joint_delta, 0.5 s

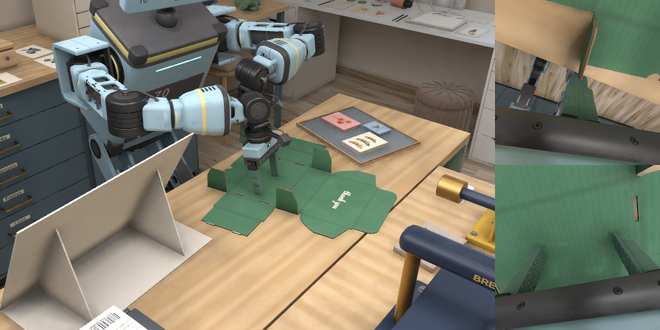R joints 122 19 -94 81 -95 80 -134, 598 -64 16, 18 5 -98, 29 -96 0, 89. L joints 126 20 -94 106 104 -86 101, 415 28 38, -13 -3 -99, 29 -96 -1, 0. Torso joints 384. Base. Camera 1446 -961 808, -61 60 -52, 70 72 0

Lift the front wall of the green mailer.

R491487486487488499505501 L509503514446516471448501 T499 B500500500
